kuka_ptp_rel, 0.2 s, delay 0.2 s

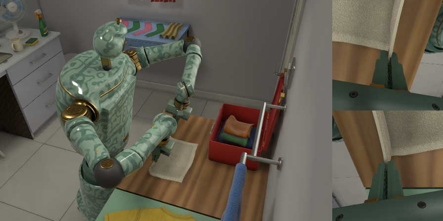R joints 104 44 -91 123 -112 110 -46, 383 -158 102, -25 2 -97, 97 -2 -25, 2. L joints 118 29 -108 117 -91 81 -33, 389 64 99, -25 -14 -96, -97 2 25, 3. Torso joints 212. Base. Camera 752 -948 1026, -29 74 -61, 94 34 -4

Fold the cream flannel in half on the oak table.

R: PTP_REL {A1 -0.94, A2 -1.62, A3 -1.35, A4 -5.08, A5 0.18, A6 -0.34, A7 -3.49}
R: GRIP(0.6)
L: PTP_REL {A1 -1.82, A2 -1.27, A3 -0.98, A4 -4.95, A5 0.79, A6 0.81, A7 -4.33}
L: GRIP(0.0)
